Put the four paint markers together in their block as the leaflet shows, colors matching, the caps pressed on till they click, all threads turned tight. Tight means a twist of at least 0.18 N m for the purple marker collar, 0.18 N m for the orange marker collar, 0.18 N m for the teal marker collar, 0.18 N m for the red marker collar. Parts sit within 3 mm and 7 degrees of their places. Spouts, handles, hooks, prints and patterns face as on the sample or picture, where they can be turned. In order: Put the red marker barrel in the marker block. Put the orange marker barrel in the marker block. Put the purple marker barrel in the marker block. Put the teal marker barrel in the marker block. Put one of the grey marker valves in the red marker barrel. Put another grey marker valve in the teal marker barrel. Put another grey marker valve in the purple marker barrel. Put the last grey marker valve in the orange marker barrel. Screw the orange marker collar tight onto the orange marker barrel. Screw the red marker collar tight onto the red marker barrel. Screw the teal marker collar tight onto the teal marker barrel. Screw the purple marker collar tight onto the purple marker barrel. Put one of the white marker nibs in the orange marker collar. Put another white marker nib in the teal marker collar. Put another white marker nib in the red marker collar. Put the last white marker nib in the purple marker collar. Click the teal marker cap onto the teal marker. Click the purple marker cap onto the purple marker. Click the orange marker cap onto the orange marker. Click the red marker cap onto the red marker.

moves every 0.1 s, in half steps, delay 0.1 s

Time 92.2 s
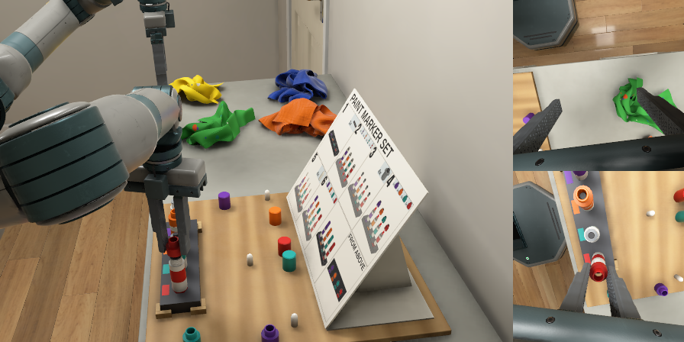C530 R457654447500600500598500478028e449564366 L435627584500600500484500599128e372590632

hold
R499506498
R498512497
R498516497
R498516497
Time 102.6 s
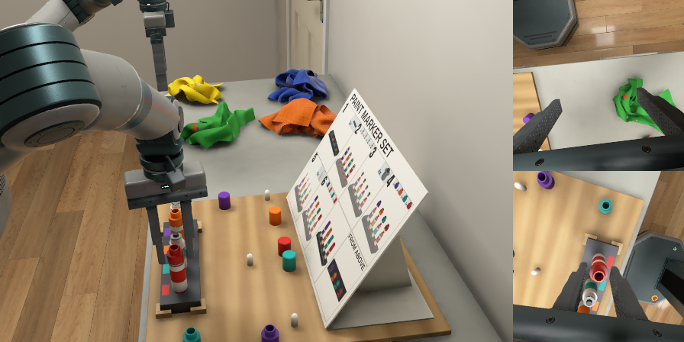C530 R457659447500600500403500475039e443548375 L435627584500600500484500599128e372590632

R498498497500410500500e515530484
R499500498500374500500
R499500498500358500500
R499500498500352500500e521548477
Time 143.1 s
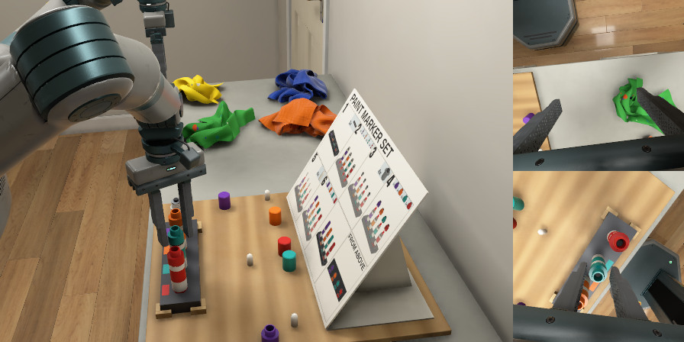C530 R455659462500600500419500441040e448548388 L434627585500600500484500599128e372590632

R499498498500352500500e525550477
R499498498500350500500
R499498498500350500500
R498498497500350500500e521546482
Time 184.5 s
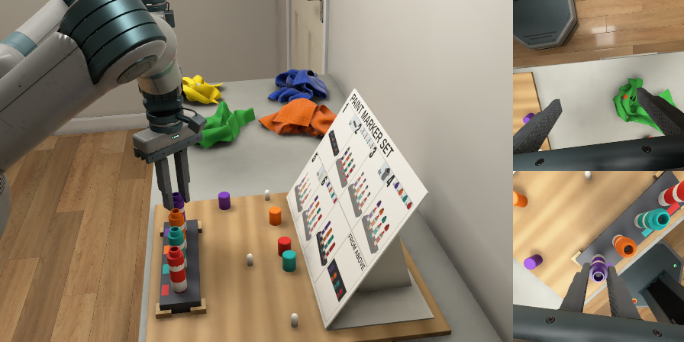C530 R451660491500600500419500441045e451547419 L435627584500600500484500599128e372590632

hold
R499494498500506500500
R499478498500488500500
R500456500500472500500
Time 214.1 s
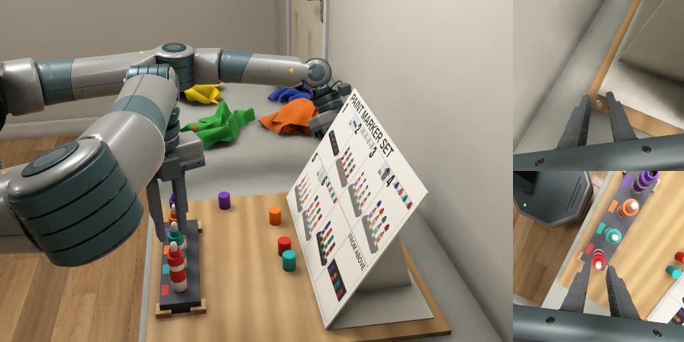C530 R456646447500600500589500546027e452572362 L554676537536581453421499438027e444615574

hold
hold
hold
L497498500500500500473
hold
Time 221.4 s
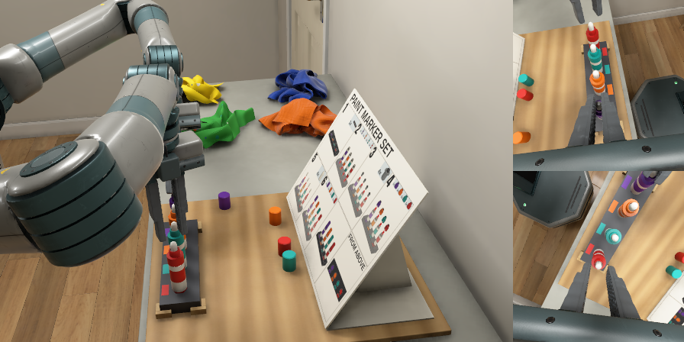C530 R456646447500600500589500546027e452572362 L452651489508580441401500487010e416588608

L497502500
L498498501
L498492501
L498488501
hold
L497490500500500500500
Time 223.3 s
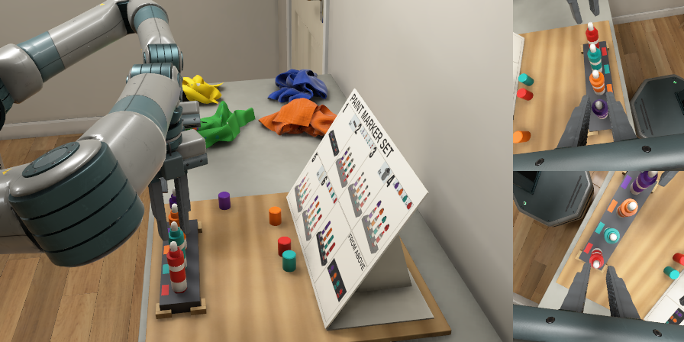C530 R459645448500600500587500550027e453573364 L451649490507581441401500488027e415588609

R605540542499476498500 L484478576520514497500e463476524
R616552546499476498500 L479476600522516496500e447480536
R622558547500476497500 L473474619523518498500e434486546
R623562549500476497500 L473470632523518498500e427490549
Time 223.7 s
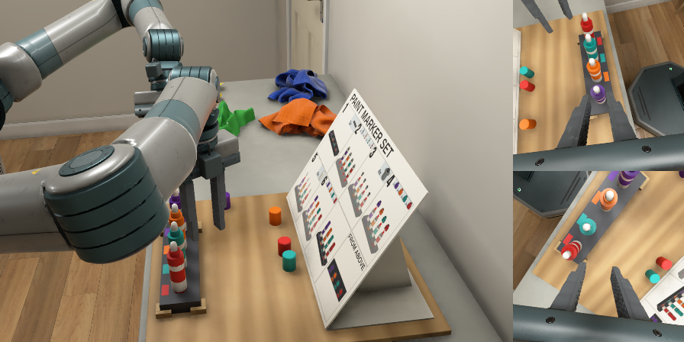C530 R473650453499600500581501559042e458578370 L450647500505585448400502494027e411585612

R624564548500474497500 L470468639523518498500
R622568547500474497500e539552576 L470466639523518498500
R611566543500474497500e533550572 L470466641525518497500
R597562538500476497500e528546569 L472466640526518498500
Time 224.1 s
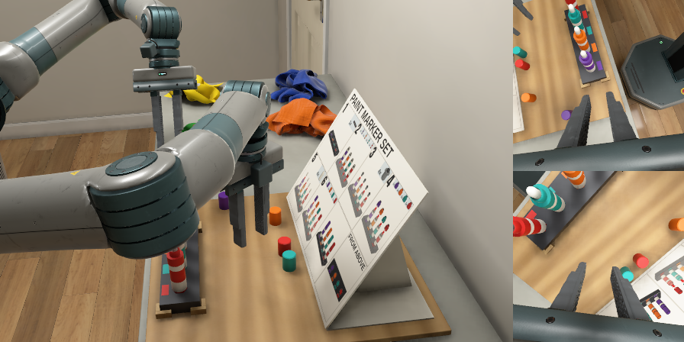C530 R494661462499600500571501571042e466588384 L445641523502591460400504505027e395583622

R576554529500476497500 L470466641526518498500
R554544520500476497500 L472466640526518498500
R530530510 L473466642526518498500
R514514505 L473466642526518498500e435504526
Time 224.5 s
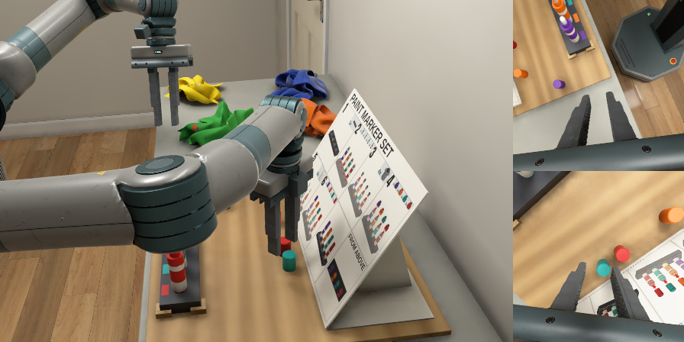C530 R506669466499600499562501578042e468592390 L442637543500595470401504514027e386584626

R503504500502496499500 L473466642526516498500e438506523
L472466640525516497500e440506519
R500498497 L474468631526516498500e450506517
L478472618526518498500e459504512
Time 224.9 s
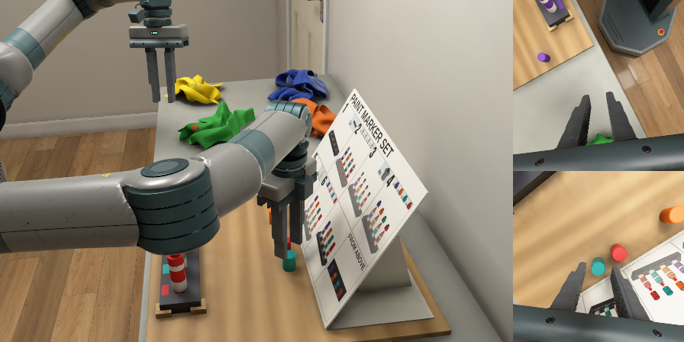C530 R507671467500600500558500581042e469594391 L437631568500599484403504524027e373585631

L484476596526518498500
L487482574523516498500
L490488544519512499500
hold
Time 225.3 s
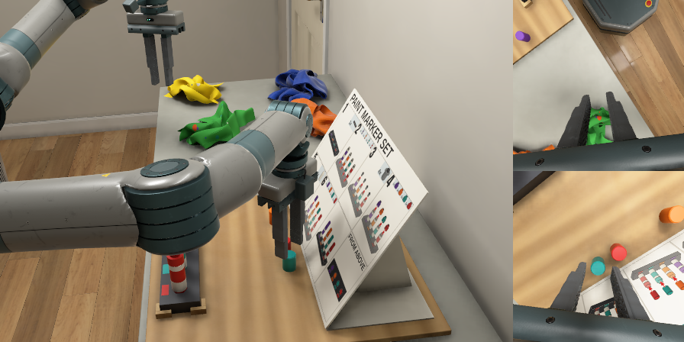C530 R508671467500600500558500581042e469594391 L435628583500600496406501534027e368586632

L498494507
hold
hold
hold
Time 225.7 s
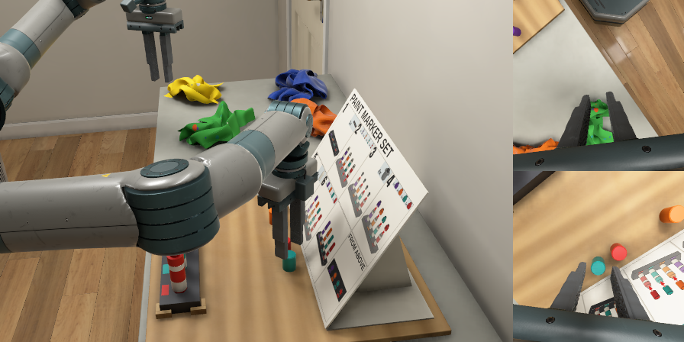C530 R508671467500600500558500581042e469594391 L434627585500600500407500536027e369586632

hold
hold
L498498497
L496498495
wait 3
R499510498
R496522498
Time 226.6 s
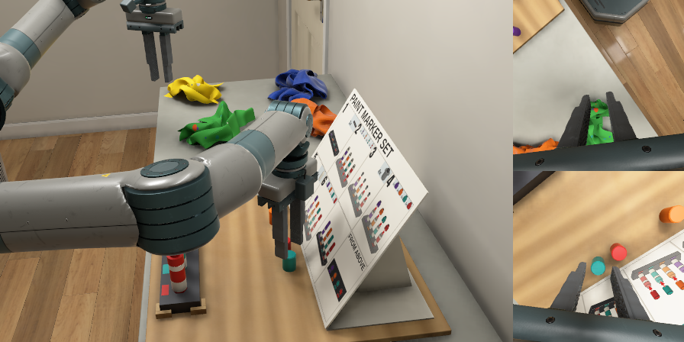C530 R508671467500600500558500581042e469594391 L434627584500600500406500535027e369585632

R498534497
R498538497
R499530498
R499522498
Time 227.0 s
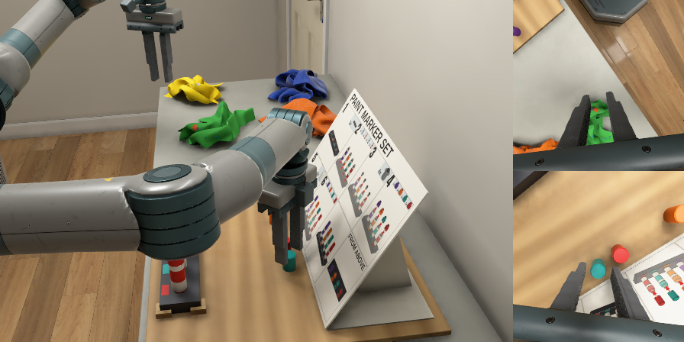C530 R508675467500600500558500581042e469596391 L434627584500600500406500535027e369585632

hold
hold
hold
R499498498500500500460
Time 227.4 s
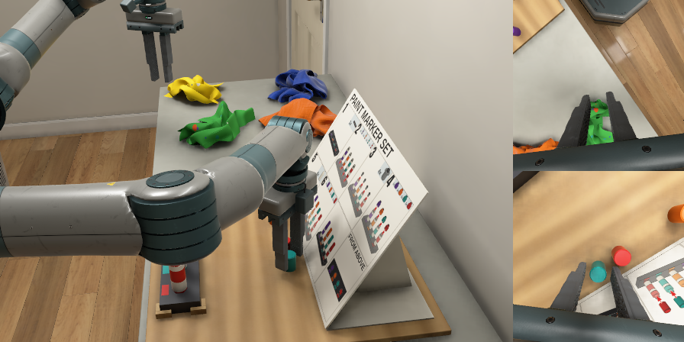C530 R508678467500600500558500581042e469598392 L434627584500600500406500535027e369585632

R499498498500500500460
R499498498500500500460
R498498497500500500490
R496496498500500500490
R493478498500500500490
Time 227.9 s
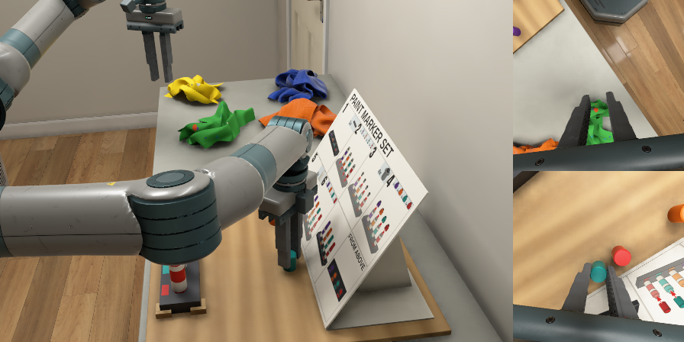C530 R508678467500600500558500581025e469598392 L434627584500600500406500535027e369585632

R488458497
R468436497
R444426494
R417420492
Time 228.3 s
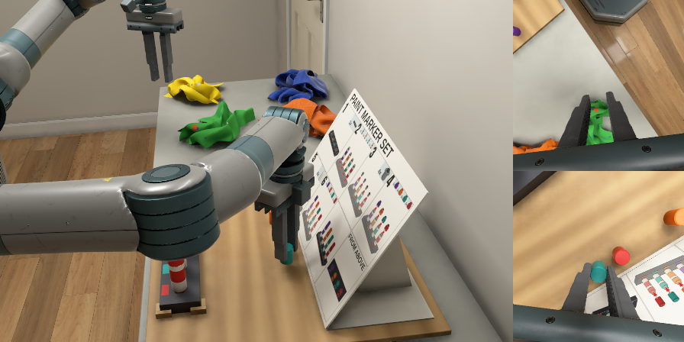C530 R505672467500600500558500581025e469595391 L434627585500600500406500535027e369585632

R400418489e479444461
R389420487e477442462
R383424487e477444465
R381428486e476448468
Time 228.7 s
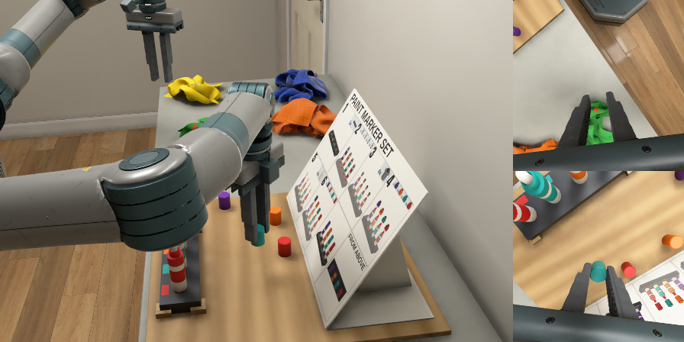C530 R488658465501600500558499581025e465584383 L434627584500600500406500535027e369585632

R378430486e477452472
R376432487e476450478
R376436487e476450481
R383444487
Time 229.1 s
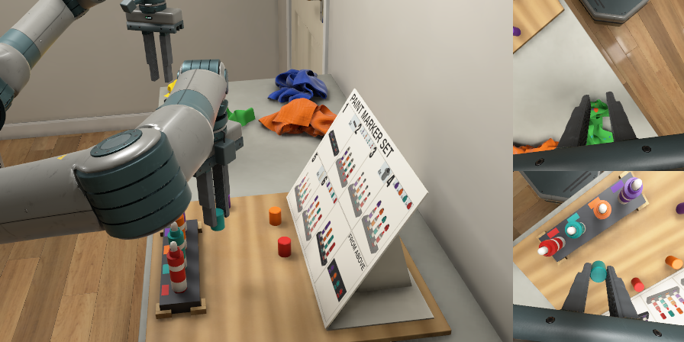C530 R470648463501600500558500581025e461576379 L434627584500600500406500535027e369586632

R395456488
R421480491
R448502494
R472510496 L500498497
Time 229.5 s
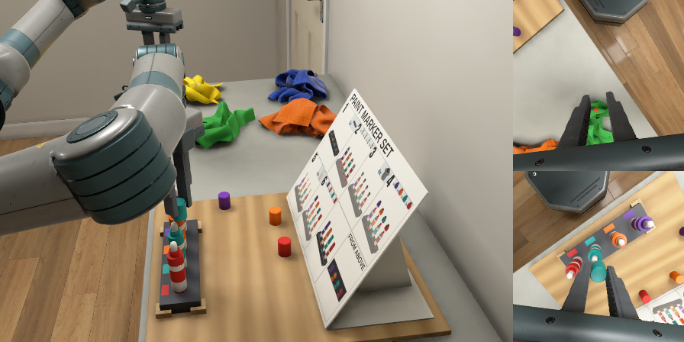C530 R456643462500600500558500581025e458571377 L434627584500600500406500535027e369586632

R488510497
hold
hold
hold
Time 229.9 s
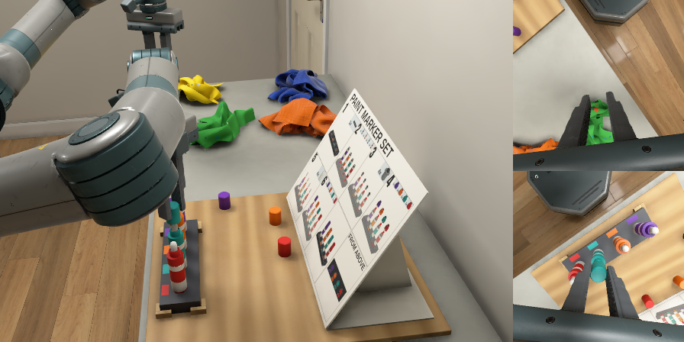C530 R455645462500600500558500581025e459572377 L434627584500600500406500535027e369586632

R499512498
R499524498
R498530497
R498526497
R498520497
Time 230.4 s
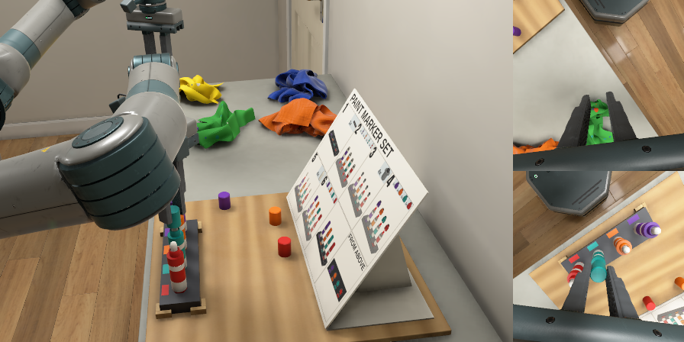C530 R455648462500600500558501581025e460574378 L434627584500600500406500535027e369586632

R499514498
hold
hold
hold
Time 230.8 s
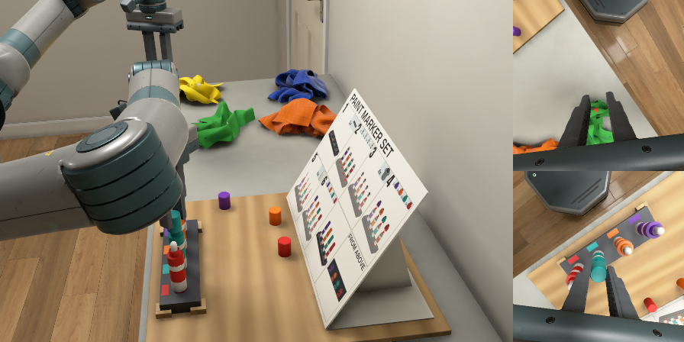C530 R455650462500600500559500581025e460575378 L434627584500600500406500535027e369585632

R498496497
R498486497e496490498
R498484497
hold
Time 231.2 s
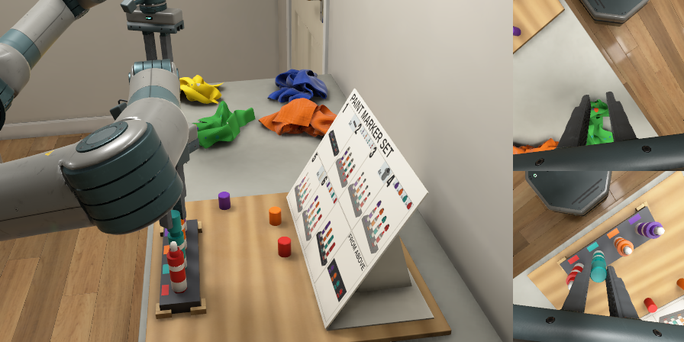C530 R455649462500600500558500581025e459574377 L435628584500600500406500535027e369585632

hold
hold
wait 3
R499504498
R499510498
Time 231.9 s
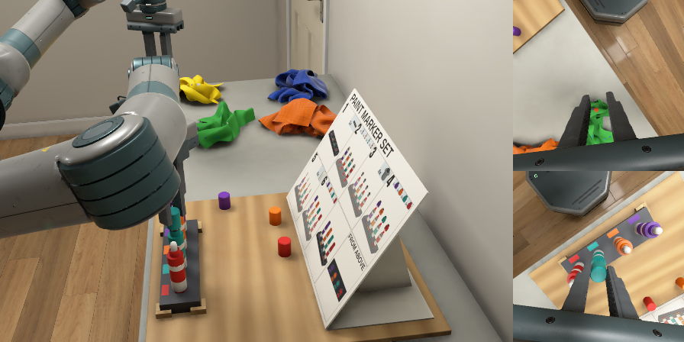C530 R455648462500600500558500581025e459573377 L434627584500600500406500535027e369585632

R499512498
R499512498
R499510498
R499508498
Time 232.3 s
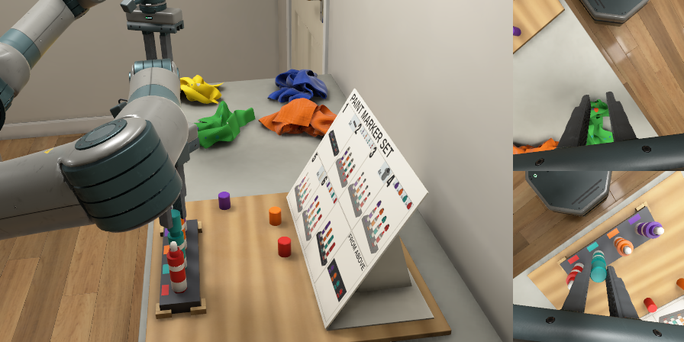C530 R455650462500600500558501581025e460575378 L434627584500600500406500535027e369585632

hold
hold
R498500497
hold
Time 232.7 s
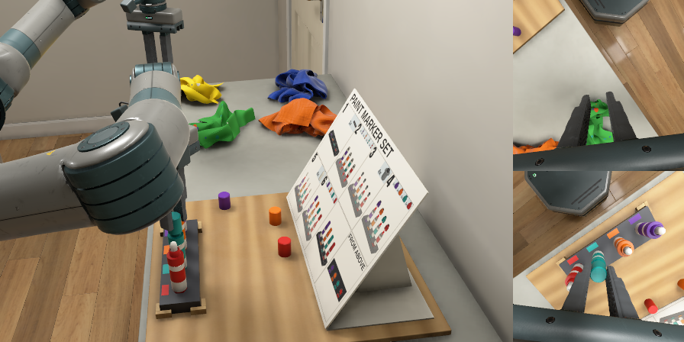C530 R455651462500600500558500581025e460575378 L434627584500600500406500535027e369585632

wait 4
R498498497
hold
hold
R498510497
R499520498
R499528498
R499528498
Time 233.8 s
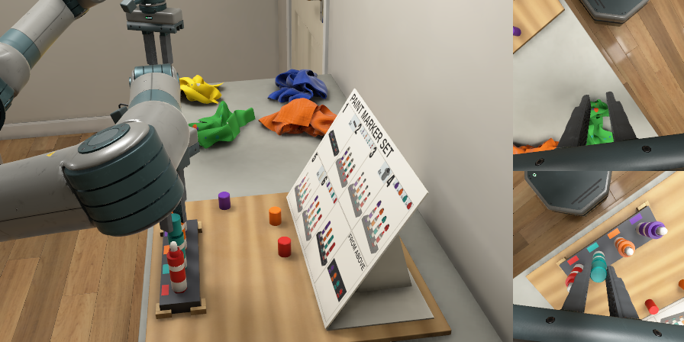C530 R455652462500600500558500581025e460576377 L434627584500600500406500535027e369585632

R498526497
hold
R499514496
R499502496
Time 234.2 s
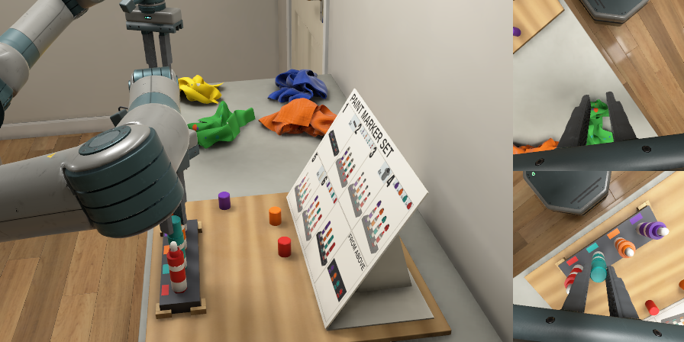C530 R454652462500600500558500581025e460576378 L434627584500600500406500535027e369585632

R499494496
R498486497500500500500
hold
R496486498
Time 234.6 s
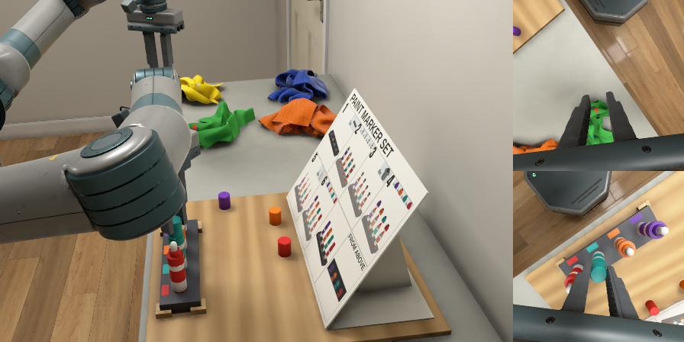C530 R455652462499600500558500581025e460577377 L435628584500600500406500535027e369586632

hold
hold
hold
R499506498
R498512497500500500517e501504502
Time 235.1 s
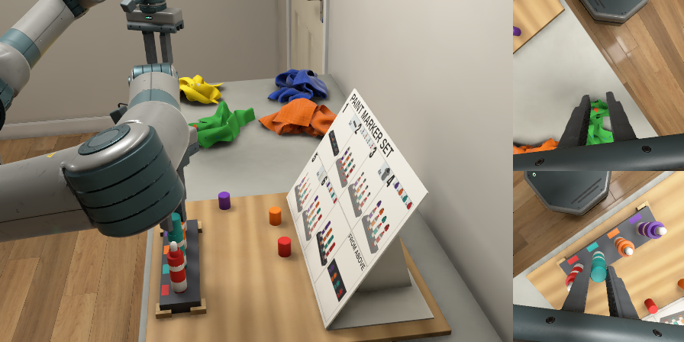C530 R455651462500600500558500581025e460576377 L434627584500600500406500535027e369585632

R498512497
hold
hold
R499496498
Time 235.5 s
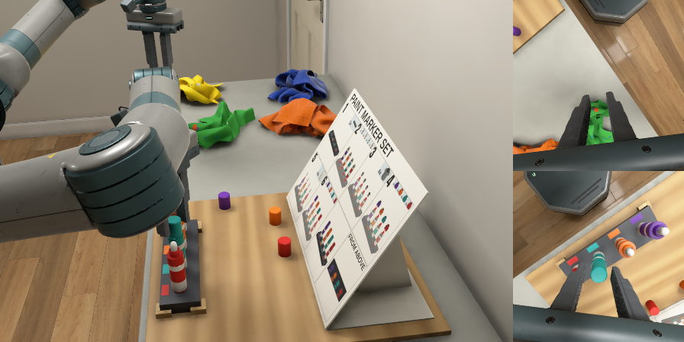C530 R454652462500600500558500581042e460576377 L434627584500600500406500535027e369586632

R499478498500496500500
R500458503500492500500
R504438519500488500500
R511432542500488500500
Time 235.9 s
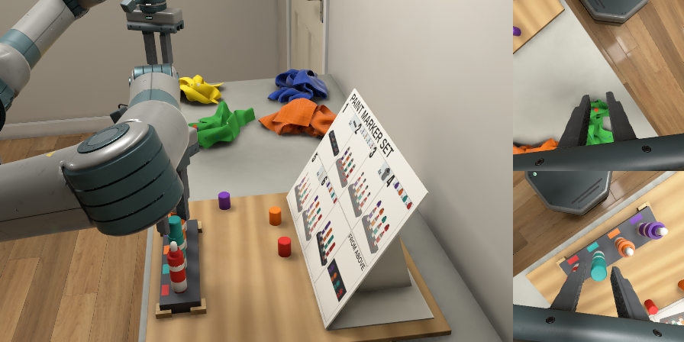C530 R455649462500600500556500583042e459574378 L434627584500600500406500535027e369586632

R522454573500488500500e513476572
R528488599500488500500e525492598
R534522614500488500500e533512615
R535544618502488499500e533528620
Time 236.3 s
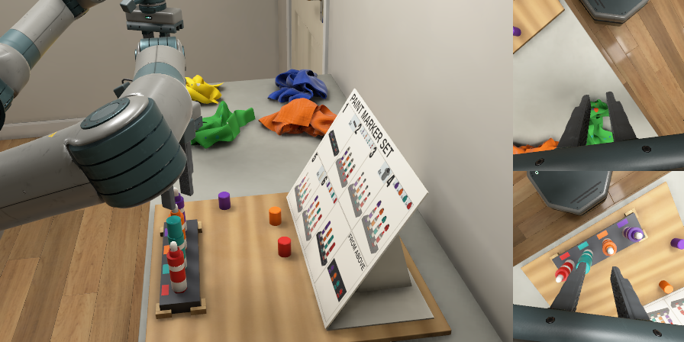C530 R457642471500600500552501586042e461571387 L434627584500600500406500535027e369586632

R534556617502486499500e531538619
R535562616502486499500
R533564615502486499500
R534566614502488499500
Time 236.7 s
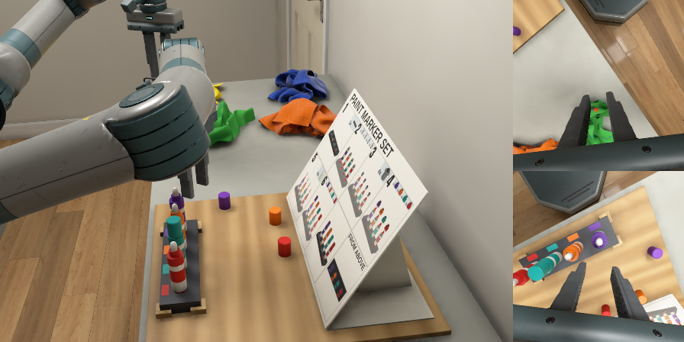C530 R463650490499600499545501589042e466575405 L434627584500600500406500535027e369585632

R533568615502488499500
R533568612503488498500
R531566603503486498500
R526560590502486496500
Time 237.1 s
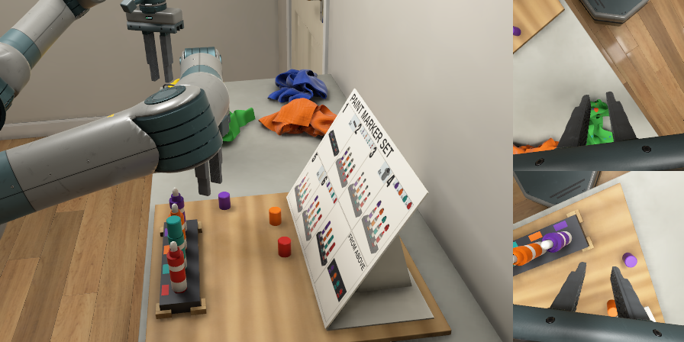C530 R468660508499600499539501592042e468584424 L434627584500600500406500535027e369585632

R521552569500488497500
R514542549500488497500
R507528527
R504514512
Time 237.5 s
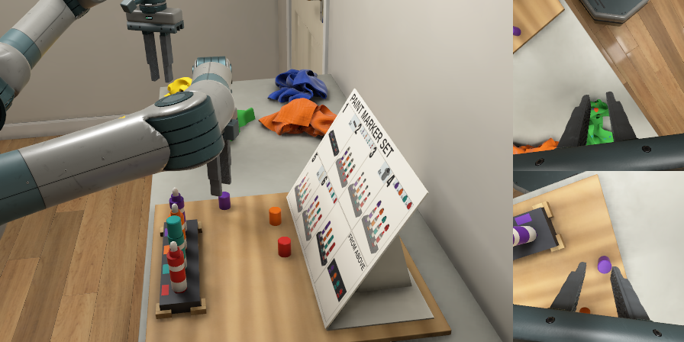C530 R472669520500600499533501594042e467591436 L434627585500600500406500535027e369585632

R500504503502498499500
hold
R499498498
hold
R499500498
